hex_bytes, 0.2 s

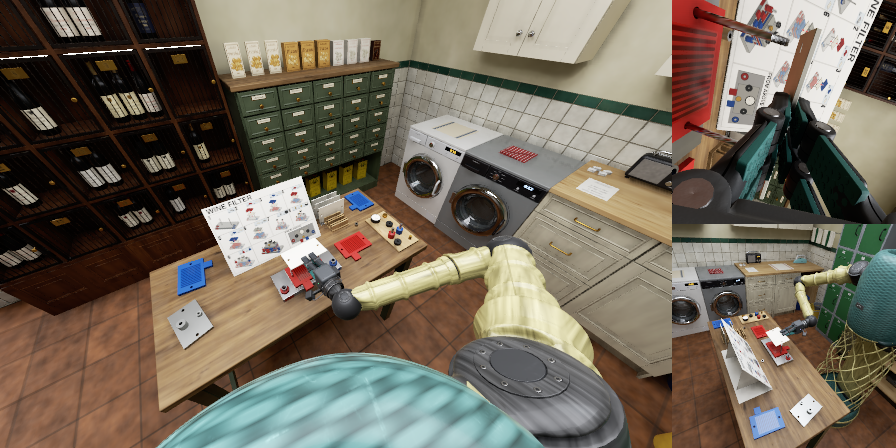R -96 661 488, -55 18 82, -10 -98 14, 3. Base. Camera 818, 0 70 71, 100 0 0

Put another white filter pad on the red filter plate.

8007E77FB7ED801805FF5800800800
